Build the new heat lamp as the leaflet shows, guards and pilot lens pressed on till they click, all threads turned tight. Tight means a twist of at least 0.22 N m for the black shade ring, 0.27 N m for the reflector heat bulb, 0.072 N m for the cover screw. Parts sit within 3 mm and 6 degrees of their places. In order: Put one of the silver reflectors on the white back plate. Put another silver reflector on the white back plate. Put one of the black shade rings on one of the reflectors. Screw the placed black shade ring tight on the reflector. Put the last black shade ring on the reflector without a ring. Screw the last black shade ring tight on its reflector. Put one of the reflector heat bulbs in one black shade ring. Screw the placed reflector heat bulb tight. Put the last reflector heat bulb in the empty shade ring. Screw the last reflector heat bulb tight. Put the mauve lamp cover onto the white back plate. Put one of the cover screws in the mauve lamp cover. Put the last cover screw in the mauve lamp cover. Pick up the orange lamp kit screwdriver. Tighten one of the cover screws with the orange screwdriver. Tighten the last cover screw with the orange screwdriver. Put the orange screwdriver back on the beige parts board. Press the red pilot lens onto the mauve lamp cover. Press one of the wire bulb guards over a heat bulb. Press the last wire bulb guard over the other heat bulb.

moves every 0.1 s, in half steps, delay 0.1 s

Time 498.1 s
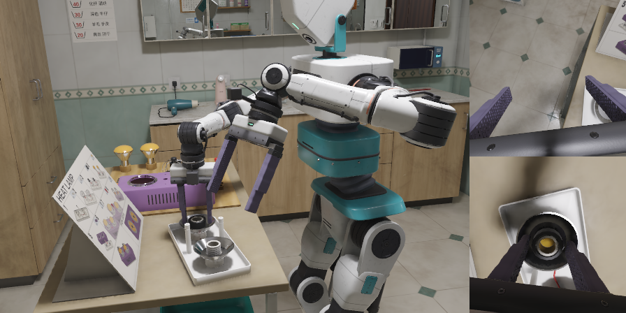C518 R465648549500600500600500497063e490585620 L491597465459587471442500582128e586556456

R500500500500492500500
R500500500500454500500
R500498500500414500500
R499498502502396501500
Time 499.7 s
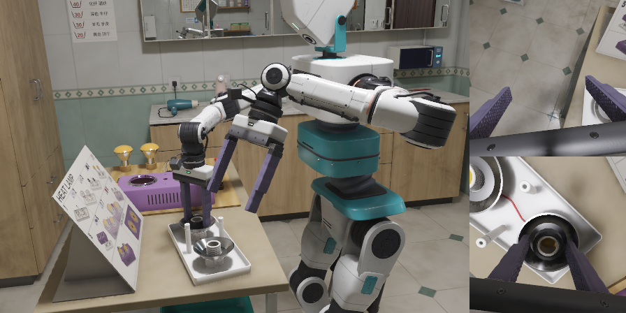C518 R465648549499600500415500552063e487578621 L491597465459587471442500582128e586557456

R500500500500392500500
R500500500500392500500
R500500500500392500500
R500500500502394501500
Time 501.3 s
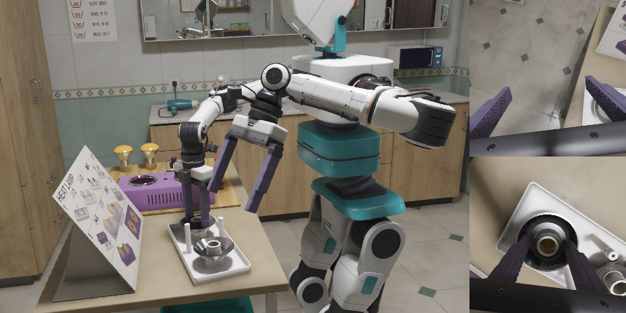C518 R465648549500600499569500428063e485572621 L491597465459587471442500582128e586557456

R500500500500500500460
R500500500500500500460
R500500500500500500460
hold
R500500500500500500460
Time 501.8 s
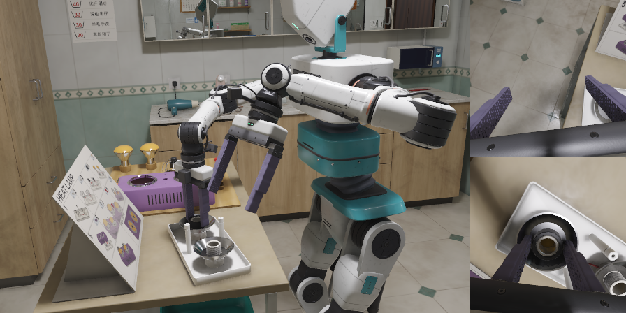C518 R465648549499600500569500428051e485572621 L491597465459587471442500582128e586557456

R500500500500500500490
R500500500500508500490
R500500500500546500490e502508501
R500500500500586500500
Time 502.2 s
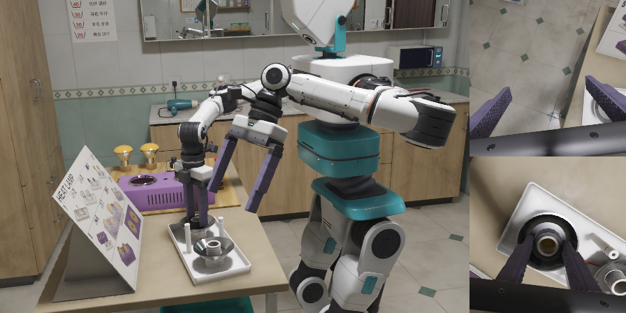C518 R465648549499600500564500423050e485572621 L491597465459587471442500582128e586557456

R500500500500604500500
R500500500500608500500
R500500500500608500500
R500500500498606499500
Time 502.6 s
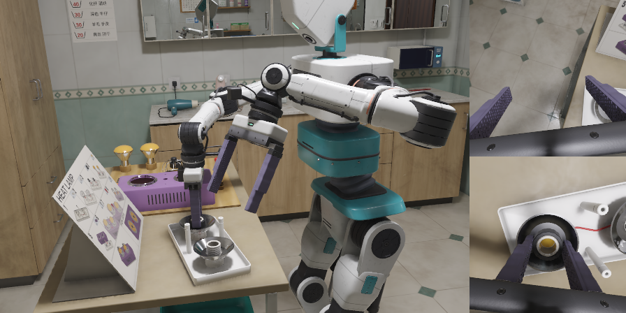C518 R465648549499600500480500402050e486574620 L491597465459587471442500582128e586556456

R500500500498606499500
R500500500500608500500
R500500500498608499500
R500500500498608499500
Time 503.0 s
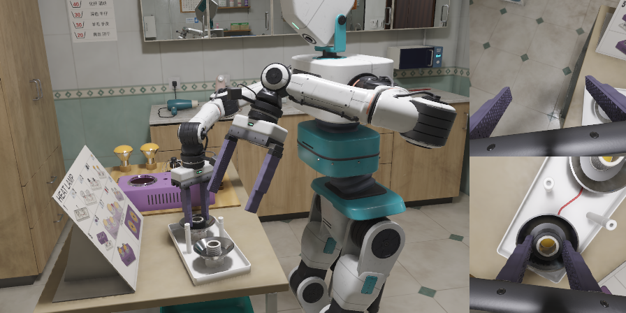C518 R465648549500600500415500448051e486575621 L491597465459587471442500582128e586556456

R500500500500608500500e504514501
R500500500500608500500
R500500500500608500500
R500500500500606500500
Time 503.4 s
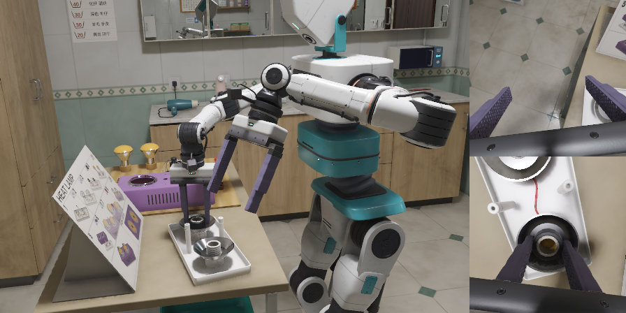C518 R465649549500600500402500518050e487577620 L491597465459587471442500582128e586556456

R500500500499606502500
R500500500499608502500
R500500500500608500500
R500500500500608500500
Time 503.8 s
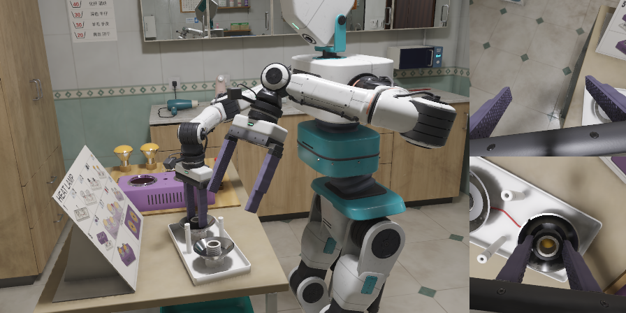C518 R465649549500600500446500584050e487579620 L491597465459587471442500582128e586556456

R500500500500608500500
R500500500500608500500
R500500500500608500500
R500500500500606500500e506516500
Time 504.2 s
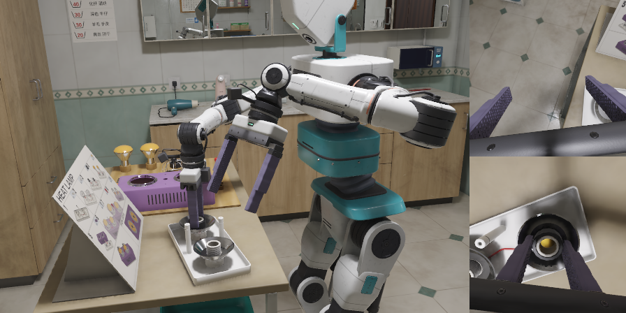C518 R465649549500600500536500593050e488581620 L491597465459587471442500582128e586556456

R500500500500606500500
R500500500500608500500
R500500500500608500500
R500500500500602500500
